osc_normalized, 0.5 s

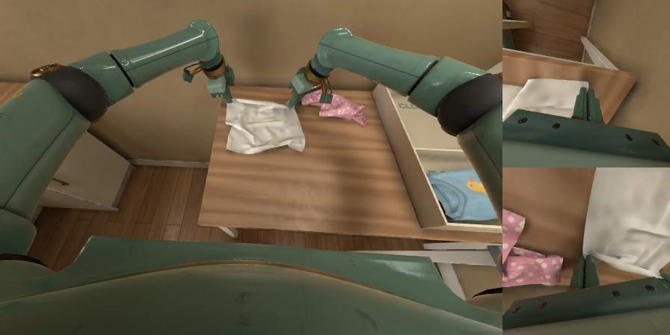R 651 -120 25, 16 25 -95, -58 81 11, 2. L 653 112 30, 18 -17 -97, 98 1 18, 2. Base. Head 3 64. Camera 168 3 459, 44 3 -90, 6 -100 0

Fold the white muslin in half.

[0.013, -0.001, -0.005, 0.063, 0.124, -0.291, 1.00, 0.007, -0.005, -0.005, -0.001, 0.022, -0.001, 0.94, 0.000, 0.000, 0.000, 0.000, 0.000]
